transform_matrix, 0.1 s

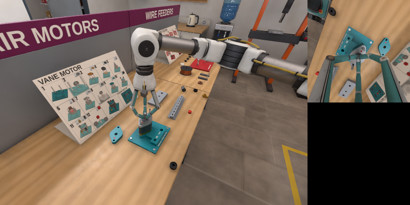R 641 -176 960, 0 0 -100, 100 -9 0, 6, tips 0 -12 197, 8 4 197, -8 4 197. Base. Camera 442 228 1377, 29 -74 -61, -92 -40 4
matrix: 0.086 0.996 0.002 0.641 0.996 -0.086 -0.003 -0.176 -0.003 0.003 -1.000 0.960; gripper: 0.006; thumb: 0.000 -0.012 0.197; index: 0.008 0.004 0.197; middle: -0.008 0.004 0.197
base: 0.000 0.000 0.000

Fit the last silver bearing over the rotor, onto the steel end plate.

matrix: 0.085 0.996 0.002 0.638 0.996 -0.085 -0.002 -0.174 -0.002 0.002 -1.000 0.960; gripper: 0.000; thumb: 0.000 -0.002 0.193; index: -0.008 -0.004 0.190; middle: 0.007 -0.004 0.190
